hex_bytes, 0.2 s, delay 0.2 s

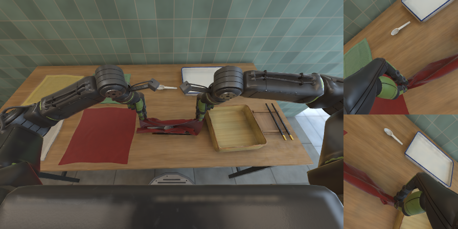R 113 437 272, -5 95 -31, -1 31 95, 0, tips 13 34 125, 23 46 124, 8 48 125, -10 43 56, -22 42 51. L -120 437 274, 9 94 -33, 1 -33 -94, 0, tips 15 -38 125, 24 -48 125, 7 -49 126, -10 -43 56, -22 -42 51. Base. Head 0 57. Camera 585, 0 84 54, 100 0 0

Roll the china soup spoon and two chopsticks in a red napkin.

80180C7F3800800800FF38008008008008008008008008008008008008008008008057F87F2800800800FF3800800800800800800800800800800800800800800800800800800800800
